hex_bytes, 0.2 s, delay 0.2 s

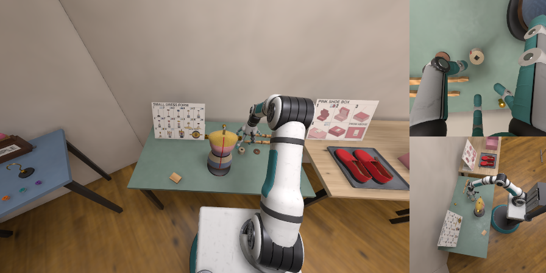R 292 751 631, -5 100 2, -53 -4 85, 72, tips 0 -44 147, 113 -36 129, 26 35 147, -26 36 146, -113 -37 129. Base. Camera 897, 0 76 65, 100 0 0

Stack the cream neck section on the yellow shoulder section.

8397DD8D28277E372C8AC800800800800800800800800800800800800800800800800800800
